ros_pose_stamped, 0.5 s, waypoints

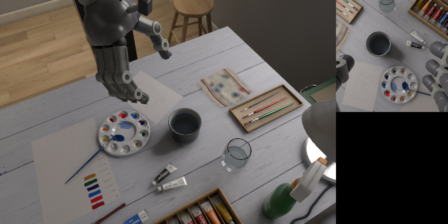R 619 -67 310, 36 29 -88, 56 -83 -5, 114, tips 0 -72 176, 30 65 178, 0 65 178, -30 65 178. Camera 965 -185 692, -51 24 -83, 46 89 -2
pose: {position: {x: 0.6185, y: -0.0668, z: 0.3097}, orientation: {x: -0.930, y: -0.277, z: -0.223, w: 0.091}}
gripper: {position: 0.1137}
thumb: {thumb_x: 0.0000, thumb_y: -0.0722, thumb_z: 0.1764}
index: {index_x: 0.0303, index_y: 0.0648, index_z: 0.1781}
middle: {middle_x: 0.0000, middle_y: 0.0648, middle_z: 0.1781}
ring: {ring_x: -0.0303, ring_y: 0.0648, ring_z: 0.1781}

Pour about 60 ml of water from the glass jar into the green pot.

pose: {position: {x: 0.7129, y: 0.0309, z: 0.2292}, orientation: {x: -0.960, y: -0.208, z: -0.184, w: 0.046}}
gripper: {position: 0.1095}
thumb: {thumb_x: 0.0000, thumb_y: -0.0675, thumb_z: 0.1757}
index: {index_x: 0.0303, index_y: 0.0657, index_z: 0.1780}
middle: {middle_x: 0.0000, middle_y: 0.0657, middle_z: 0.1780}
ring: {ring_x: -0.0303, ring_y: 0.0657, ring_z: 0.1780}
